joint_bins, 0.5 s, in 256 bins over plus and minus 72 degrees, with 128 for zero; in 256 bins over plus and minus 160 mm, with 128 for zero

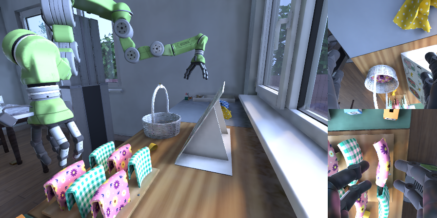R joints 36 -5 61 43 143 117 -85, 464 -460 128, 7 1 -100, -98 -17 -7, 38, tips 18 -27 147, 18 27 146, -18 26 146, -18 -27 146. L joints 33 16 74 16 125 156 -106, 504 417 281, -5 -26 -97, 98 -18 0, 126, tips 18 74 147, 18 -74 147, -18 -74 147, -18 74 147. Torso joints 758. Base. Camera 871 -619 328, -51 83 -24, 86 51 -4

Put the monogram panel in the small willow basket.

128 132 115 127 136 114 134 42 128 136 128 128 121 128 128 121 128 128 134 128 128 128 128 128 128 128 128 255 128 128 128 128 128 128 128 128 128 128 128 128 128 128 128 128
